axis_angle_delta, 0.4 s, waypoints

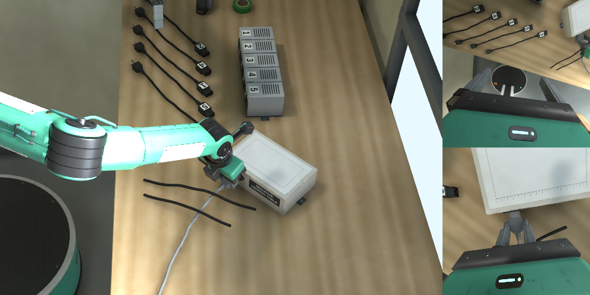R 701 -331 46, 25 19 -95, 61 -79 0, 26. L 577 -12 338, 0 0 -100, 0 -100 0, 110. Camera 415 -1452 1424, 16 66 -74, 98 -20 3

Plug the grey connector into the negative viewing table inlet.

right position: 1.2 0.9 0.0; rotation: 0.49 -0.87 -0.01 0.9; gripper: 0.0
left rotation: -0.87 -0.46 0.14 0.1
